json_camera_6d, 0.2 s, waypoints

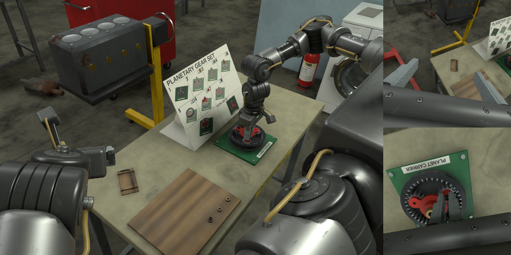R 217 33 1134, 0 77 64, -62 50 -61, 8. L -225 54 584, -25 -8 96, 97 -8 25, 110. Base. Camera 821, 1 -77 -64
{"right": {"position": [0.217, 0.033, 1.134], "rotation": [0.786, 0.399, -0.472, -0.618, 0.502, -0.605], "gripper": 0.008}, "left": {"position": [-0.225, 0.054, 0.584], "rotation": [-0.062, -0.994, -0.094, 0.966, -0.084, 0.245], "gripper": 0.110}, "base": [0.000, 0.000, 0.000]}

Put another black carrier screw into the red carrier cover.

{"right": {"position": [0.215, 0.033, 1.136], "rotation": [0.757, 0.425, -0.497, -0.653, 0.478, -0.587], "gripper": 0.000}, "left": {"position": [-0.226, 0.054, 0.584], "rotation": [-0.062, -0.994, -0.094, 0.966, -0.084, 0.245], "gripper": 0.110}, "base": [0.000, 0.000, 0.000]}
